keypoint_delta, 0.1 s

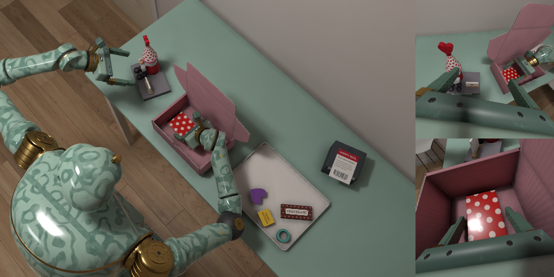R -70 1421 622, -51 68 53, 72 0 69, 89. L -265 1204 752, 80 58 18, 22 1 -98, 110. Base. Camera 1439, 1 93 38, 100 -1 0

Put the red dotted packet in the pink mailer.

R501498499500501499500501499 L500500500 B500500500
